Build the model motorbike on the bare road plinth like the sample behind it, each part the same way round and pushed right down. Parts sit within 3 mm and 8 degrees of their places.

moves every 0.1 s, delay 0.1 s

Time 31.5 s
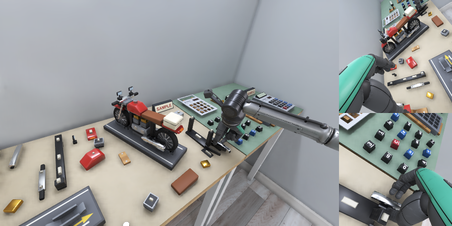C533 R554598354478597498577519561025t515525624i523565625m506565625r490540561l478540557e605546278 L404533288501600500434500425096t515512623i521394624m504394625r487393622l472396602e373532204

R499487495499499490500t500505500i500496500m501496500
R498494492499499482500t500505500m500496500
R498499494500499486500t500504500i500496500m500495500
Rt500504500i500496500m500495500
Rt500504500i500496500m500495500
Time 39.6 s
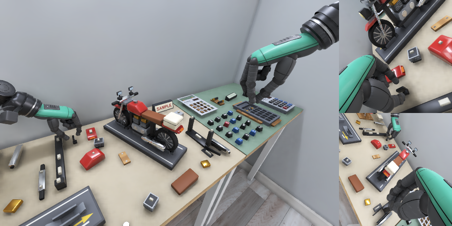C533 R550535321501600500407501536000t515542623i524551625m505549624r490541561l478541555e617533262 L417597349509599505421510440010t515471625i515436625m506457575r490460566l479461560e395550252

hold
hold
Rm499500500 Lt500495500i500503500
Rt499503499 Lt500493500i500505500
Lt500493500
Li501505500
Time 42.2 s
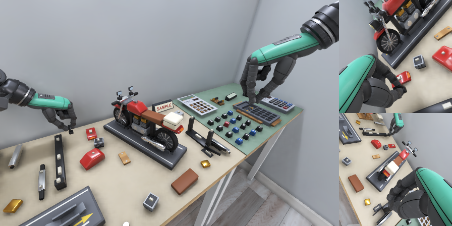C533 R550535321501600500407501536000t516542624i524551625m506549625r490541561l478541555e617533262 L417583346509599505421510440000t515461624i516444625m507455563r490458556l478458551e391546248

L501482449499499501500e466493453
L502494441499499501500e468497445
Rm501499499 L502502438e473499443
L502505439499499500500e480498445
L502515447498499500500e486498450
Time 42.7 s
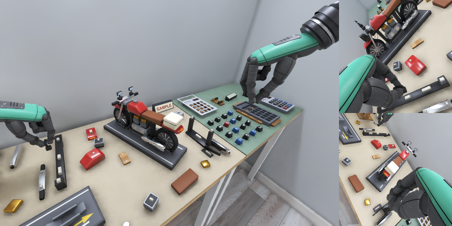C533 R550536321501600500407501536000t516542624i524551625m506549625r490541561l478541555e617533262 L417579316506600505422508438000t515461624i516444625m507455563r490457556l478458551e375543220

L502522459
L501527476
L500524491
L500515498
Rm499499500
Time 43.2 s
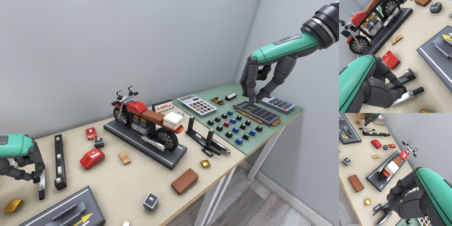C533 R550535321501600500407501536000t516542624i524551625m507550625r490541561l478541555e617533262 L418590304506600504422507438000t515461624i516444625m507455563r490457556l478458551e373544209

hold
hold
L500500500
L500502500500500501500
L500504500
L500504500
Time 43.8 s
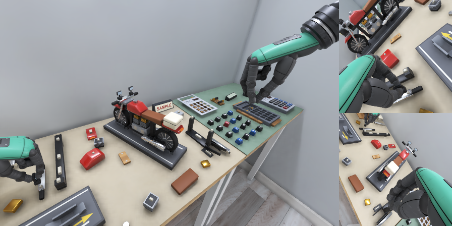C533 R550535321501600500407501536000t516542624i524551625m506549625r490541561l478541555e617533262 L418591304505600504422506438000t515461624i516444625m507455563r490457556l478458551e373544209

L499504500499501500500
Rt499503499 L499505500
L500505500
L501504500
L501503500
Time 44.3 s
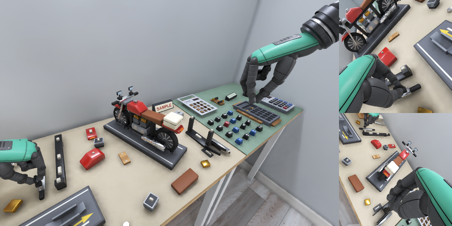C533 R550535321501600500407501536000t515542624i524551625m506550625r490541561l478541555e617533262 L417594304505600503421506439000t515461624i516444625m507455563r490457556l478458551e373545210

L500503499
L500502499
L500501500t502490497i501509497
hold
hold
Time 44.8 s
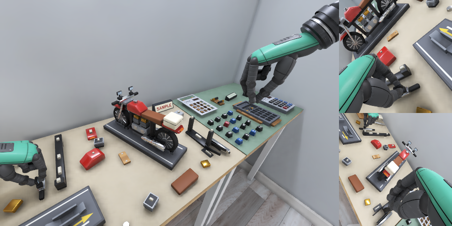C533 R550535321501600500407501536000t515542624i524551625m506550625r490541561l478541555e617533262 L417595305505600503421506439000t515460624i516444625m507455563r490457556l478458551e373545210

hold
L500502500t502488496i502511496
L500504500t502488495i502512495
L500505499t502487495
L500505499
L500505500i502512496
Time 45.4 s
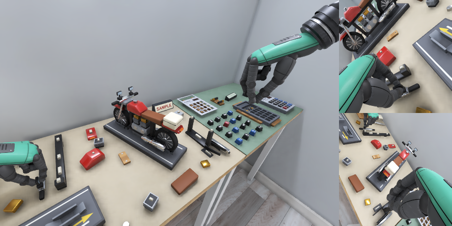C533 R550535321501600500407501536000t515542624i524551625m506550625r490541561l478541555e617533262 L418595305505600503421506439000t516460624i516444625m507455563r490457556l478458551e373545210

L499506500t502488496
hold
L499506499
hold
L500506500500500501500
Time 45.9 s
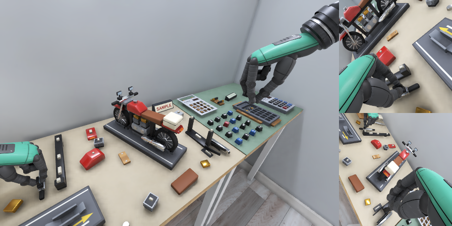C533 R550535321501600500407501536000t515542624i524551625m506550625r490541561l478541555e617533262 L417596305505600503421506439000t516459623i516443625m507455563r490457556l478458551e373545210

L500507500
hold
L499506499t502490496i503514494
hold
hold
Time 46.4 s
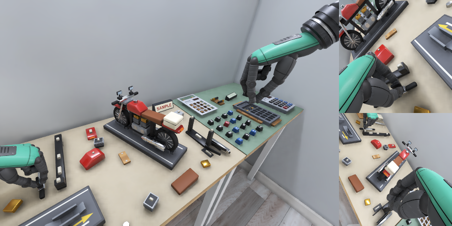C533 R550535321501600500407501536000t515542624i524551625m506550625r490541561l478541555e617533262 L418598304504600503421505439000t517459623i517445624m507455563r490457556l478458551e374546210

hold
hold
Lt501484494i502517493
Lt501487495i501513495
Lt500496499i500505499
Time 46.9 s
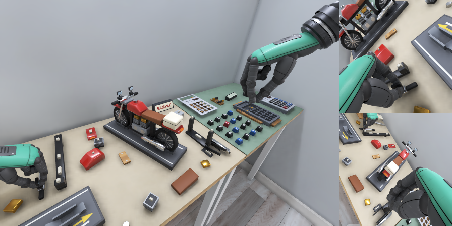C533 R550535321501600500407501536000t515542624i524551625m506550625r490541561l478541555e617533262 L417598304504600503421505439000t516459623i517445625m507455563r490457556l478458551e373546210

Lt500501500i499499500
Lt500502500i500499500
Lt500502500i500498499
hold
Lt500501500
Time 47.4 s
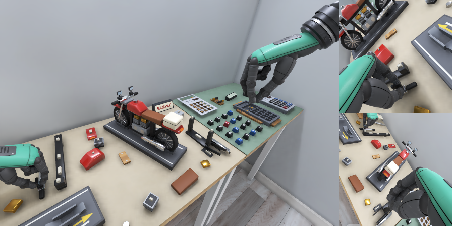C533 R550535321501600500407501536000t515542624i524551625m506550625r490541561l478541555e617533262 L417598304504600503421505439000t516462624i517442624m507455563r490457556l478458551e373546210

hold
L500499500t500501500m500500501
L500492500t499503501i499499501m500500502r500500503l500501501
L500484500t499504501i499498501m500501507r500502506l501502505
L500481500i499498501m500501505r500503507l500502504
L500483499499501501500t499497500i499501500m500501509r500502507l501502507
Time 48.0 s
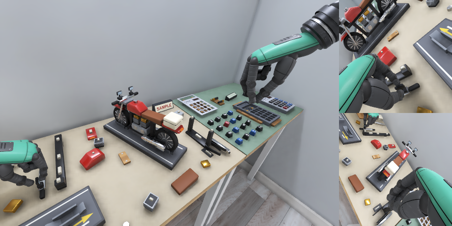C533 R550535321501600500407501536000t515542624i524551625m506550625r490541561l478541555e617533262 L417591304504600503421505439002t515466625i516440625m507456569r490459563l478460555e373545210

L500490500498504503500t500494500i500504500
L501496501497507504500
L501499501498505503500t500495500i500504500
Lt500496500i501504500
Li501504500
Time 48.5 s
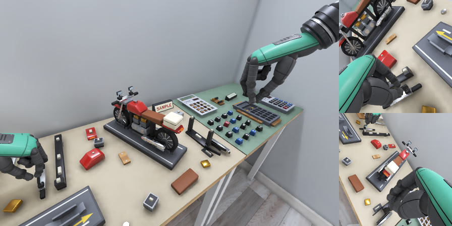C533 R550535321501600500407501536000t515542624i524551625m506550625r490541561l478541555e617533262 L417589305500600500417500444000t515459625i516445626m507457575r490459566l479461559e374544213

Li500503500
Lt501492497i501507497m500500499r500500499
Lt501484494i502514494m500500497r500500497l500499498
L501502500500499500500t501483494i502515494l501500497
L503504500500496500500t500494498i501506498m500500497r500500497l501499497
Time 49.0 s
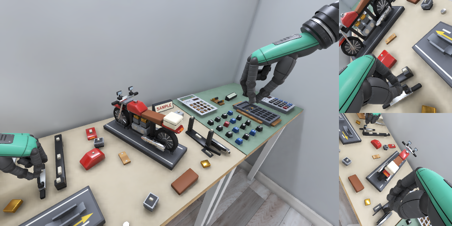C533 R550535321501600500407501536000t515542624i524551625m506550625r490541561l478541555e617533262 L418590305500600500418500443000t515456624i516447626m507457572r490459563l479461557e374544213

L504504500500495500500t501497499i501503499m500500497r500500497l501500498
Lt501497498m500500497r500500497l500500498
Lm500500497r500499498l500499498
Lm500499498
Ll500499500
L500501500t500496499
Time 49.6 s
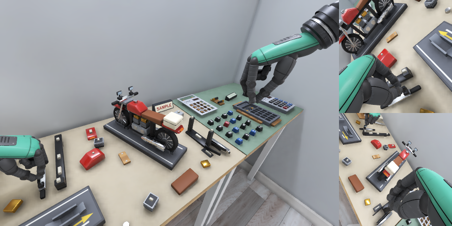C533 R550535321501600500407501536000t515542624i524551625m506550625r490541561l478541555e617533262 L419591305500600500420500440000t515458624i517446626m507456567r490459560l479459554e374545213

L500504499
L500506499499500499500m500500501
L500506500
L500508500500500500500t501493498i501506498r500500501l500501501
L499510499
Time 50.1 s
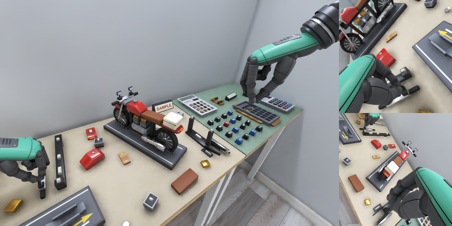C533 R550535321501600500407501536000t515542624i524551625m506550625r490541561l478541555e617533262 L419593305501600501420501440000t515457624i517447625m507456568r490459561l479460555e374545213

L498512499i501507498m500500501
L498514499t501493498
L497516499
L496517499
L495518499
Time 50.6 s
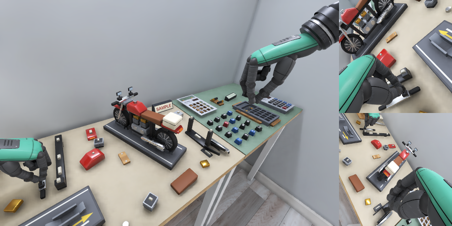C533 R550536322501600500407501536000t515542624i524551625m506550625r490541561l478541555e617533263 L419593306501600502420502440000t515458624i517447625m507456569r490459561l478460555e373546213

L494519499
L494519499
L494519499
hold
L494519498
